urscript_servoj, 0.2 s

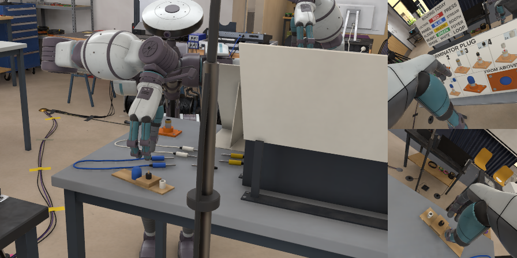R joints 146 21 -93 76 -112 87 -105, 956 -27 91, -1 0 -100, 94 -35 -1, 29, tips 21 33 153, 33 82 154, 9 82 154. L joints 145 85 -48 120 98 -108 36, 500 448 287, 1 0 -100, -100 0 -1, 119, tips 22 14 152, 30 -130 154, 6 -130 154. Torso joints 194. Base. Camera 2045 73 515, -95 2 -32, 1 100 3
servoj([2.5508, 0.3638, -1.6197, 1.3233, -1.9484, 1.5119, -1.8366]) # right
rq_move(194) # right
set_thumb([0.021, 0.033, 0.153]) # right
set_index([0.033, 0.082, 0.154]) # right
set_middle([0.009, 0.082, 0.154]) # right
servoj([2.5352, 1.4821, -0.8329, 2.0978, 1.7157, -1.8819, 0.6244]) # left
rq_move(0) # left
set_thumb([0.022, 0.014, 0.152]) # left
set_index([0.030, -0.130, 0.154]) # left
set_middle([0.006, -0.130, 0.154]) # left
set_torso([0.194])
set_base([0.000, 0.000, 0.0000])

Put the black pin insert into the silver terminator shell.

servoj([2.5281, 0.3568, -1.6301, 1.3034, -1.9745, 1.4775, -1.8339]) # right
rq_move(193) # right
set_index([0.033, 0.083, 0.154]) # right
set_middle([0.009, 0.083, 0.154]) # right
servoj([2.5357, 1.4826, -0.8322, 2.0979, 1.7172, -1.8818, 0.6250]) # left
